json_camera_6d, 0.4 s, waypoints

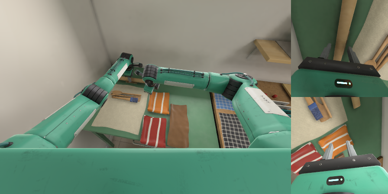R 41 -48 729, 8 29 95, 40 -89 24, 44. L -122 -163 939, 2 47 88, -18 87 -45, 56. Base. Head 0 55. Camera 1504, 0 -57 -82
{"right": {"position": [0.041, -0.048, 0.729], "rotation": [-0.913, -0.363, 0.189, 0.401, -0.885, 0.236], "gripper": 0.044}, "left": {"position": [-0.122, -0.163, 0.939], "rotation": [0.983, 0.149, -0.104, -0.180, 0.873, -0.454], "gripper": 0.056}, "base": [0.000, 0.000, 0.000], "head": [0.000, 0.961]}

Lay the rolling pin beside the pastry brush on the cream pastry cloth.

{"right": {"position": [0.041, -0.048, 0.729], "rotation": [-0.913, -0.362, 0.190, 0.400, -0.886, 0.235], "gripper": 0.044}, "left": {"position": [-0.122, -0.159, 0.949], "rotation": [0.983, 0.147, -0.106, -0.180, 0.865, -0.468], "gripper": 0.056}, "base": [0.000, 0.000, 0.000], "head": [0.000, 0.961]}
